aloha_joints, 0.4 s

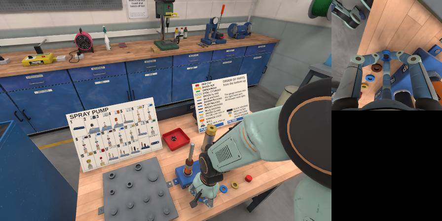R joints -11 17 131 -6 21 -5, 324 72 12, 1 0 -100, 93 37 1, 17, tips 0 -17 145, 14 8 145, -15 8 145. Torso joints 200. Base. Camera 62 213 669, 78 2 -62, 3 -100 0
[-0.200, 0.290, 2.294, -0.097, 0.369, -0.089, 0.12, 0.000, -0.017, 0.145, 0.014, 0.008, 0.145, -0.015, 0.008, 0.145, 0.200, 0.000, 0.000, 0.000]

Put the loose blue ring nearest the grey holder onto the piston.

[-0.204, 0.218, 2.281, -0.082, 0.455, -0.110, 0.02, 0.000, -0.009, 0.141, 0.004, 0.002, 0.139, -0.004, 0.002, 0.140, 0.200, 0.000, 0.000, 0.000]
